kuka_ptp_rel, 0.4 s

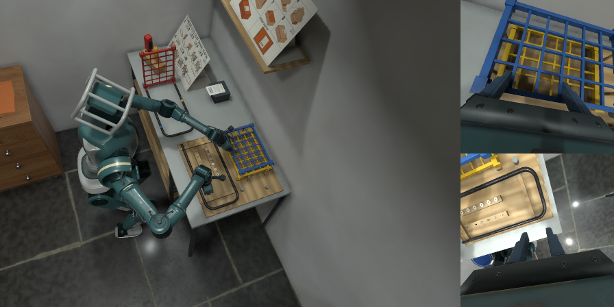R joints 105 67 -100 112 -90 84 -137, 449 -306 246, 17 1 -98, 4 -100 0, 36. L joints 66 -3 -72 44 25 -63 62, 690 9 98, 64 8 -77, 13 -99 1, 99. Torso joints 352. Base. Camera 153 -960 1854, 25 45 -86, 95 -26 14

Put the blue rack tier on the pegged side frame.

R: PTP_REL {A1 -0.05, A2 0.05, A3 -0.03, A4 0.03, A5 -0.05, A6 -0.08, A7 -0.02}
L: PTP_REL {A1 -4.46, A2 18.28, A3 2.86, A4 27.70, A5 1.54, A6 3.25, A7 4.97}
L: GRIP(89.0)
